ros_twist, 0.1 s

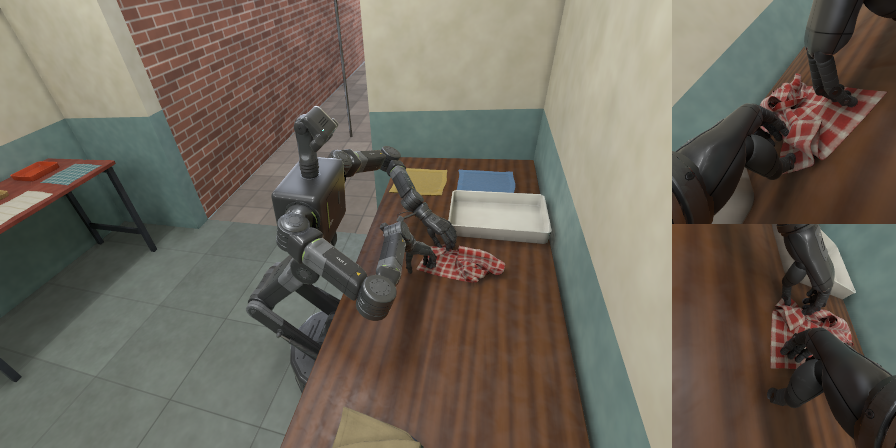R 381 16 22, 2 -12 -99, 67 74 -8, 59, tips 15 10 124, 21 84 126, 4 84 125, -12 85 122, -27 86 109. L 463 147 21, 33 -12 -94, -77 54 -34, 28, tips 15 -27 123, 21 -70 125, 4 -70 125, -13 -65 121, -27 -67 110. Base. Camera 524 -1006 986, -33 75 -58, 94 31 -13

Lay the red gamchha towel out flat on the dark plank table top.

right_twist: {linear: {x: -0.003, y: -0.004, z: -0.012}, angular: {x: 0.00, y: 0.00, z: 0.00}}
right_gripper: {position: 0.059}
right_thumb: {thumb_x: 0.000, thumb_y: 0.000, thumb_z: 0.000}
right_index: {index_x: 0.000, index_y: 0.000, index_z: 0.000}
right_middle: {middle_x: 0.000, middle_y: 0.000, middle_z: 0.000}
right_ring: {ring_x: 0.000, ring_y: 0.000, ring_z: 0.000}
right_little: {little_x: 0.000, little_y: 0.000, little_z: 0.000}
left_twist: {linear: {x: 0.000, y: 0.000, z: 0.000}, angular: {x: 0.00, y: 0.00, z: 0.00}}
left_gripper: {position: 0.034}
left_thumb: {thumb_x: 0.000, thumb_y: 0.000, thumb_z: 0.000}
left_index: {index_x: 0.000, index_y: 0.000, index_z: 0.000}
left_middle: {middle_x: 0.000, middle_y: 0.000, middle_z: 0.000}
left_ring: {ring_x: 0.000, ring_y: 0.000, ring_z: 0.000}
left_little: {little_x: 0.000, little_y: 0.000, little_z: 0.000}
cmd_vel: {linear: {x: 0.000, y: 0.000}, angular: {z: 0.00}}
